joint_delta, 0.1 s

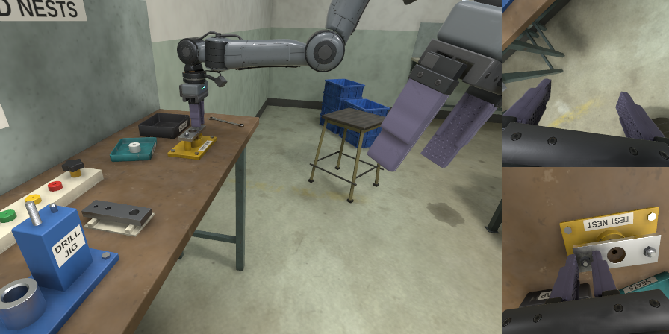R joints 11 9 40 78 10 -93 -8, 390 -566 72, 0 0 -100, 67 74 0, 22. L joints 3 4 -22 123 35 -111 80, 426 129 250, 21 -22 -95, -98 -2 -22, 94. Torso joints 624. Camera 703 264 364, -47 -76 -46, -86 52 2

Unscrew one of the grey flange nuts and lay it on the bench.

R506503475491628502666500
